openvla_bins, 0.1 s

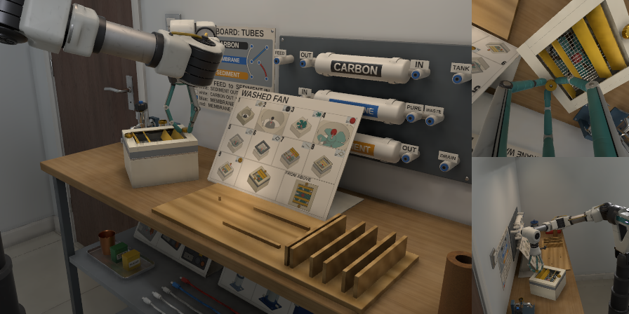R -156 -89 1432, 1 95 32, -68 -23 70, 21, tips 0 -16 198, 16 9 200, -16 2 198. Base. Camera 513, -1 -95 -32

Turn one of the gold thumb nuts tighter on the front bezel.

128 128 128 128 128 128 32 128 126 128 129 128 128 127 129 128 128 128 128
